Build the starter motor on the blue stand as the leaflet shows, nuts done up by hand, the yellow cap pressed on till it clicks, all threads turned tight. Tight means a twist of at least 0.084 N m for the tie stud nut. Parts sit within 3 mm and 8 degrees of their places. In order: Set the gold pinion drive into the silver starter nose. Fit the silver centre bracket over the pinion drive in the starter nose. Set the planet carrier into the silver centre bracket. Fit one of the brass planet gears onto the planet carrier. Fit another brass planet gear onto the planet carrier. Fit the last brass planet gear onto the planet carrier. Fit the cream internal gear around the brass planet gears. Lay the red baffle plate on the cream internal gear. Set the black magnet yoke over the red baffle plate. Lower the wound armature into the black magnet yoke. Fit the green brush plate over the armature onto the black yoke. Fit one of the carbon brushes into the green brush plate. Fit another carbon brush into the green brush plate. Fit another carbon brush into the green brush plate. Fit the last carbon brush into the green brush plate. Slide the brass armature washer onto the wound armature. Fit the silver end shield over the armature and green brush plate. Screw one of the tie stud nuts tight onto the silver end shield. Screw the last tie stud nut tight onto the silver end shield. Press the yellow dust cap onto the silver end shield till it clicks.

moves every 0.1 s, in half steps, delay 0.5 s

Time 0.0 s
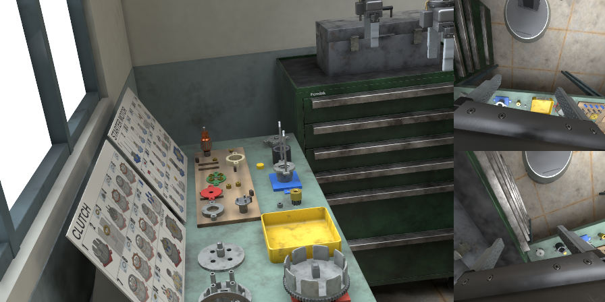C523 R600595659500600500492500400110e656522689 L613587553500600500492500400110e649507495

hold
L506500498
L514500493e499504484
L533500484e494510466
L553500473e490516448
L563500469e489518442
L561500469e491520446
L549500476e492518458
L533500484e493514472
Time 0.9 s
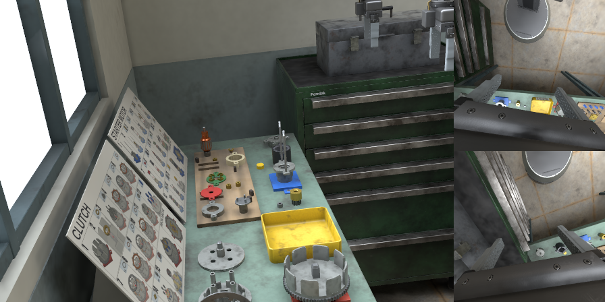C523 R600595659500600500492500400110e656522689 L615587552500600500493500400110e649508492

L518500493e493508486
hold
hold
hold
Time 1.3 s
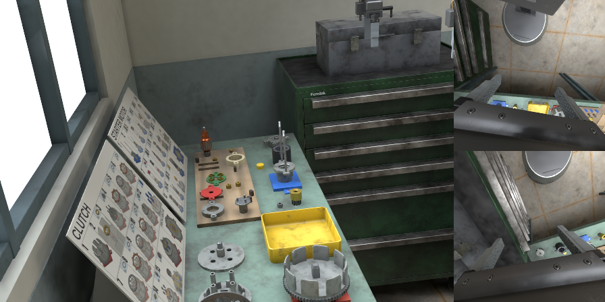C523 R600595659500600500492500400110e656522689 L627587546499600500493500400110e647512481

B503500501
B512500504
L498500500 B525500507
B538500511
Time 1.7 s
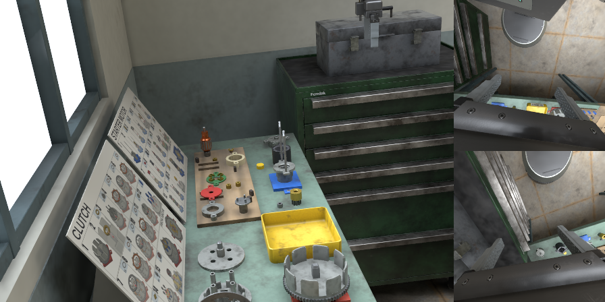C523 R600595659500600500492500400110e656522689 L629587545500600500493500400110e646513479

B548501514
B556501517
B561501517
B565501518
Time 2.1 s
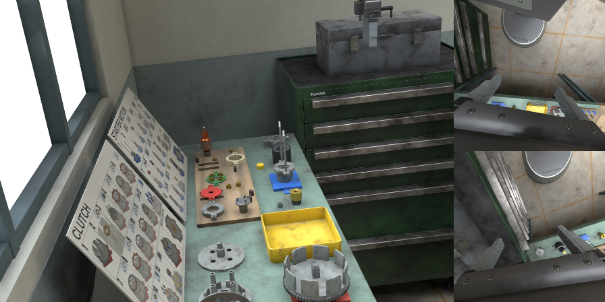C523 R596595659499600500493500400110e650522689 L626587545499600500493500400110e642513479

B565501519
B565501518
B559501516
B553501515
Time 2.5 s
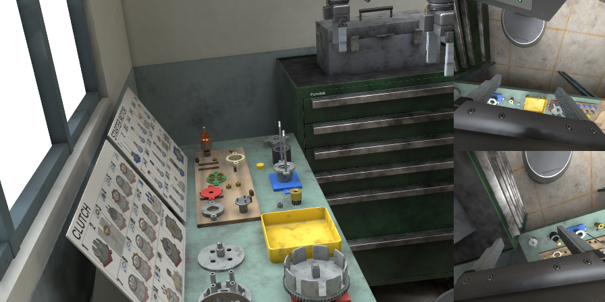C523 R568595655500600500498500400110e622522688 L603587542500600500498500400110e624513478

B543501513
B532500509
B520500504
hold
